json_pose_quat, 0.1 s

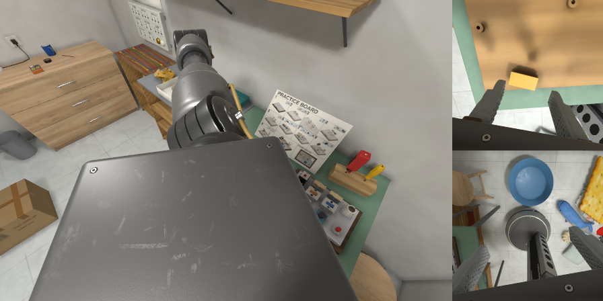R 309 -400 544, 0 0 -100, -64 -76 0, 110. L 56 650 83, 0 0 -100, 31 -95 0, 60. Base. Head 80 52. Camera 62 74 824, 11 60 -79, 98 -17 0
{"right": {"position": [0.309, -0.400, 0.544], "rotation": [0.000, -0.939, 0.343, 0.002], "gripper": 0.110}, "left": {"position": [0.056, 0.650, 0.083], "rotation": [0.002, 0.987, 0.159, 0.000], "gripper": 0.060}, "base": [0.000, 0.000, 0.000], "head": [1.395, 0.910]}

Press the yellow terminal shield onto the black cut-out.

{"right": {"position": [0.310, -0.400, 0.544]}, "left": {"position": [0.051, 0.654, 0.067], "rotation": [0.001, 0.988, 0.152, 0.002]}}
